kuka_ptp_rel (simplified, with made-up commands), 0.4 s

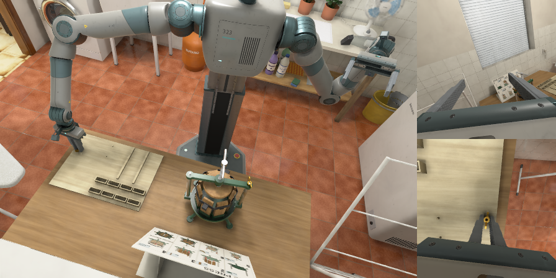R joints 53 81 -107 78 -83 36 11, 343 -708 22, 0 0 -100, -28 -96 0, 17. L joints -11 37 85 143 -65 82 -16, 322 431 606, 87 -48 -7, -49 -86 -16, 128. Torso joints 881. Base. Camera 1039 -125 1148, -60 4 -80, -7 99 11

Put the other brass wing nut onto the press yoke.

R: PTP_REL {A1 1.57, A2 2.14, A3 0.76, A4 2.95, A5 -2.36, A6 1.91, A7 1.61}
R: GRIP(0.1)
L: PTP_REL {A1 -0.01, A2 -0.04, A3 0.08, A4 -0.04, A5 0.07, A6 0.05, A7 -0.05}
